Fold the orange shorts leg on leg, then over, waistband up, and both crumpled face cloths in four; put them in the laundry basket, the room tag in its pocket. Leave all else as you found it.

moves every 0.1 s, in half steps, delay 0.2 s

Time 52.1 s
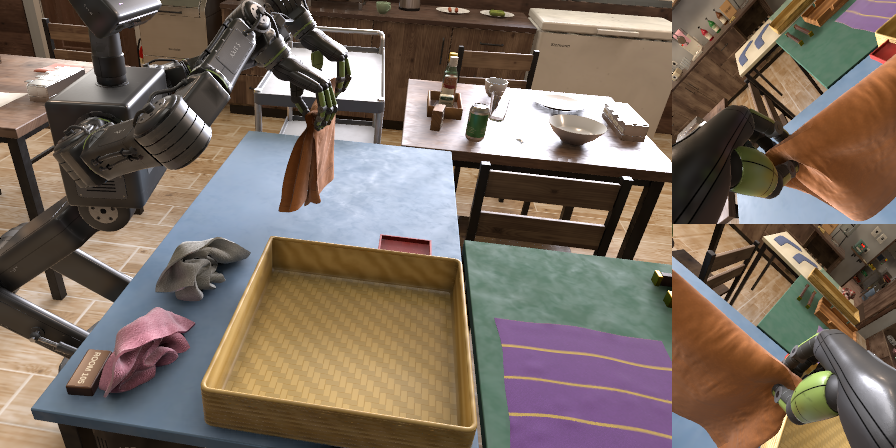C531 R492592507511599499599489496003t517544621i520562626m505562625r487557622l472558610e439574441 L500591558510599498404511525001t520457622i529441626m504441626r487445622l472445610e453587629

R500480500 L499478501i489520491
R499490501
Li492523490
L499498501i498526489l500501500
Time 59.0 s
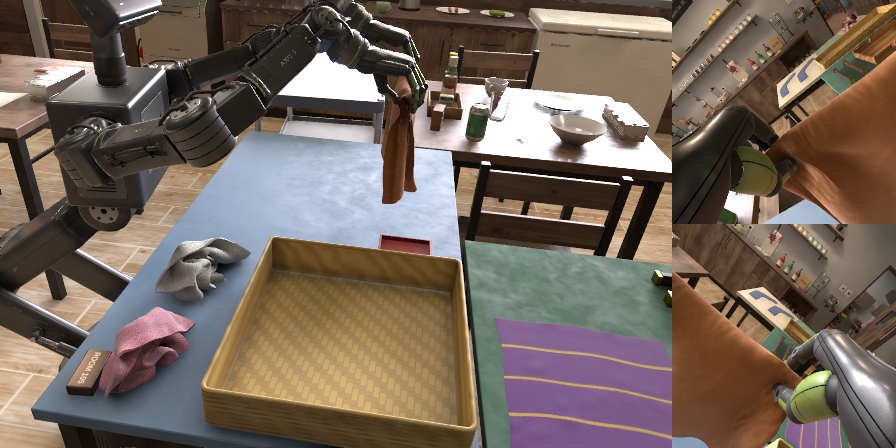C531 R539584504539592502592460504002t518545621i518563626m505561625r487556622l472558610e449580452 L543583555539592495409539515000t518455622i516438626m504442625r487447622l472446610e459586612

R547494496500496492500 L541492496499498490500e503494472
R544492496500498492500 L538492496499498490500
R538492499500498492500 L533492499497498491500
R525494500500498492500 L521494499497498494500
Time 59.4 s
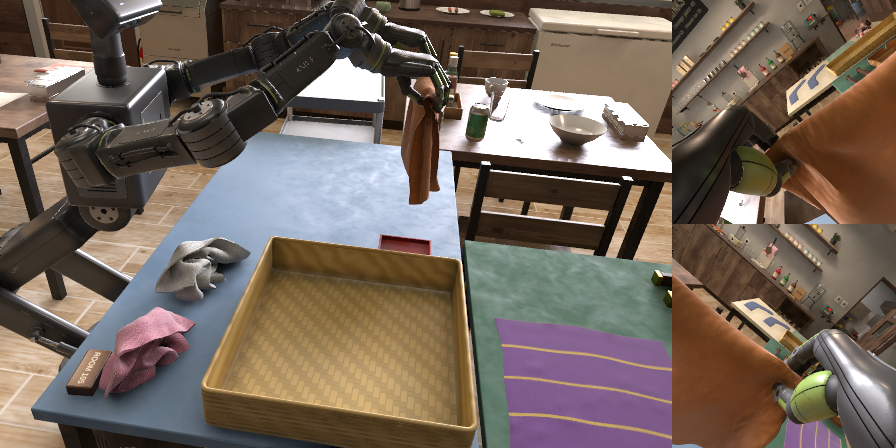C531 R551583503545589504589455507002t518545621i518563626m505561625r487556622l472558610e453581456 L553582554545589495412545513000t519455622i516438626m504442625r487447622l472446610e460585606

R514494500 L511494500499498496500
L501494499
hold
hold
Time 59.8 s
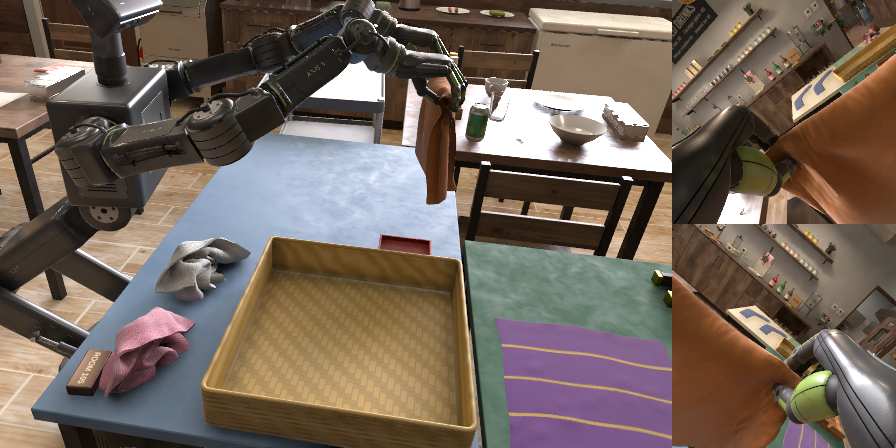C531 R557582502549587504587451508002t518545621i518563626m505561625r487556622l472558610e454582459 L558581553548587494413549511000t519455622i516438626m504442625r487447622l472446610e460585603

hold
hold
hold
hold
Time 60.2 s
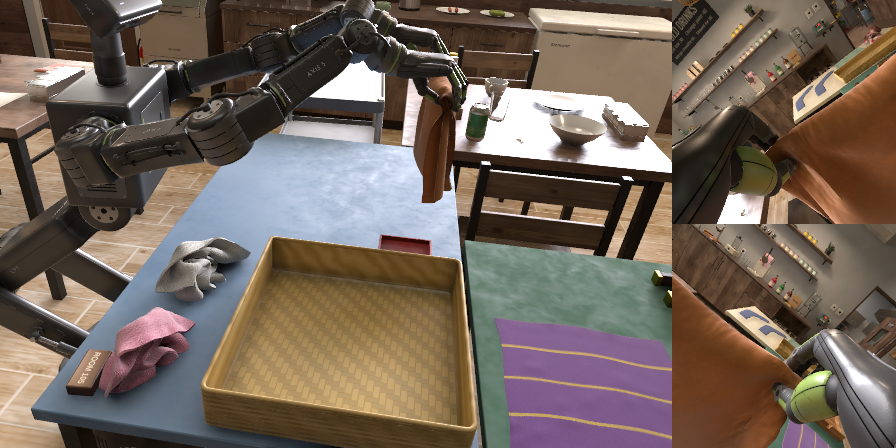C531 R556582503549587504587451508002t518545621i518563626m505561625r487556622l472558610e454582459 L558581553549587494413549511000t519455622i516438626m504442625r487447622l472446610e460585603

hold
hold
hold
hold
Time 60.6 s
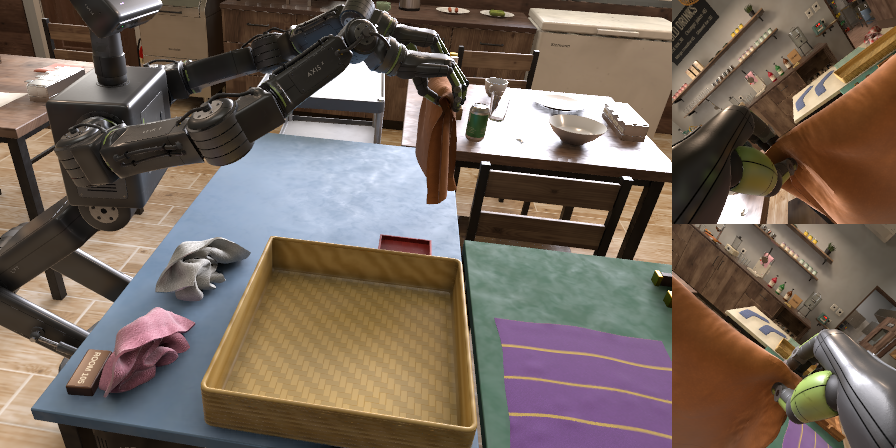C531 R556582503549587504587451508002t518545621i518563626m505561625r487556622l472558610e454582459 L558581553548587494413549511000t519455622i516438626m504442625r487447622l472446610e460585603

hold
L496496501
hold
hold
